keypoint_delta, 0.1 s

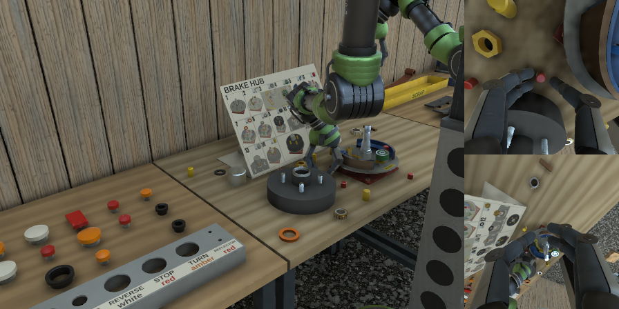R 437 334 1356, 0 100 0, 96 0 -26, 18, tips 0 -18 145, 12 17 147, -12 17 146. L 250 595 1124, 0 100 0, 92 0 -39, 25, tips 0 22 146, 12 -20 147, -12 -20 146. Base. Camera 618, -2 43 90, 100 5 0

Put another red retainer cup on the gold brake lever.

R500500500496500501505500498t500500500i500500500m500500500 L501504500503500498495499502t500501500i500500500m500500501 B500500500
